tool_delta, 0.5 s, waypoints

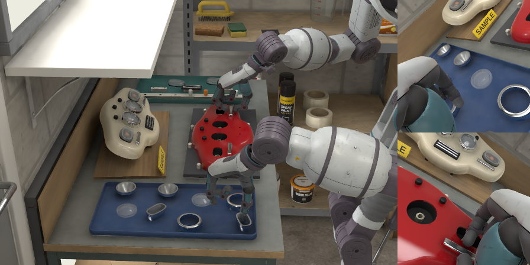R 100 873 1759, -4 100 -2, -100 -4 8, 5, tips 25 40 133, 27 76 135, 9 55 85. L 67 857 1205, 1 100 0, 88 -1 -48, 41, tips 22 -16 153, 21 -100 155, 8 -54 93. Base. Camera 925, 0 48 88, 100 1 0

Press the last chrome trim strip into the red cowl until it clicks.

R501501493501499501499t499500500i500500500m500499508 L500500500500500500501t500500500i500500500m500500500 B500500500
